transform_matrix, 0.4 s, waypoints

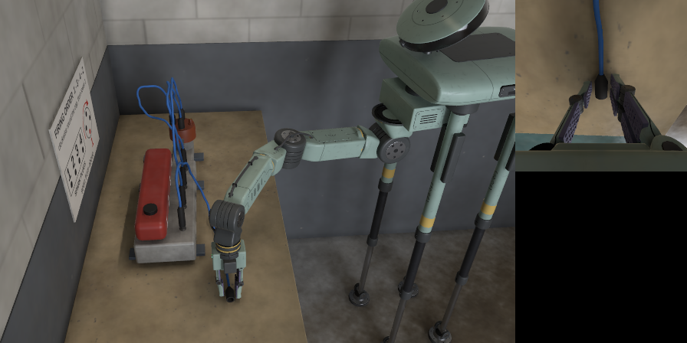R 826 322 30, 1 7 -100, -99 13 0, 31. Base. Camera 1010 1198 1091, -22 -77 -60, -96 27 2
matrix: -0.132 -0.991 0.011 0.826 -0.989 0.132 0.068 0.322 -0.069 -0.002 -0.998 0.030; gripper: 0.031
base: 0.000 0.000 0.000

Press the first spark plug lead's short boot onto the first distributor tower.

matrix: -0.129 -0.992 0.011 0.826 -0.989 0.130 0.070 0.322 -0.071 -0.002 -0.998 0.022
